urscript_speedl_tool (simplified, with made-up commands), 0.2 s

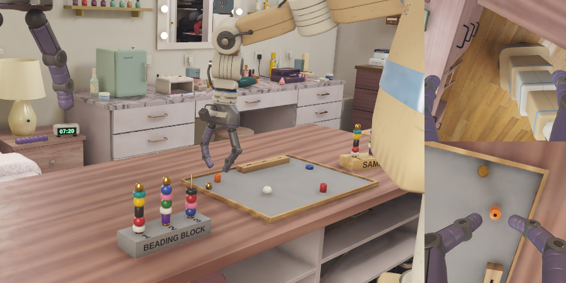R 27 356 1173, -6 100 -7, -78 0 63, 30, tips 0 -23 146, 0 23 147. L -191 103 508, 0 100 0, 36 0 93, 126, tips 0 75 146, 0 -74 147. Base. Camera 410, 1 25 97, 100 -4 0

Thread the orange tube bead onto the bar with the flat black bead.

right: speedl(in_tool([-0.005, 0.000, 0.025, 0.00, 0.00, 0.00]), a=5)
right: rq_move(207)
right: set_thumb([0.000, 0.009, 0.000])
right: set_index([0.000, -0.021, -0.004])
left: speedl(in_tool([0.000, 0.000, 0.000, 0.00, 0.00, 0.00]), a=5)
left: rq_move(0)
left: set_thumb([0.000, 0.000, 0.000])
left: set_index([0.000, 0.000, 0.000])
set_base([0.000, 0.000, 0.00])
